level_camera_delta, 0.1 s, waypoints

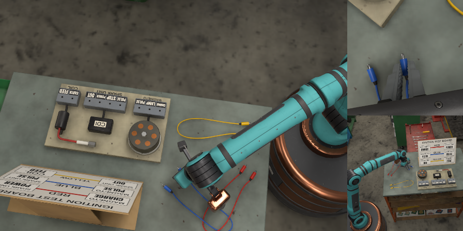R 51 1395 389, -23 94 23, 73 1 68, 11. Base. Camera 1436, 1 92 39, 100 -1 0

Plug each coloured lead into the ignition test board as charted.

R552465569472537481489 B500500500
